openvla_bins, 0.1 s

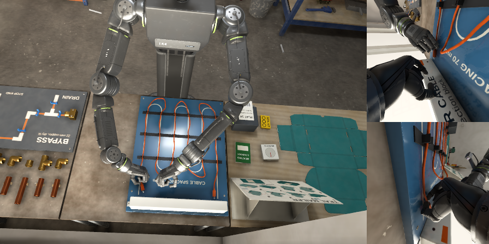R -182 275 1098, 14 93 33, 96 -21 20, 0, tips 15 29 91, 16 45 92, 5 37 59, -8 34 52, -17 33 47. L -72 275 1038, -8 95 30, 100 7 6, 13, tips 14 -21 91, 15 -57 91, 5 -37 62, -8 -34 55, -18 -33 50. Base. Camera 1137, 9 -45 -89

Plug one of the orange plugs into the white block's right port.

128 128 128 128 128 128 2 128 128 128 128 128 128 128 128 128 128 128 128 128 128 128 128 128 128 128 128 128 40 128 128 128 128 128 128 128 128 128 128 128 128 128 128 128 128 128 128
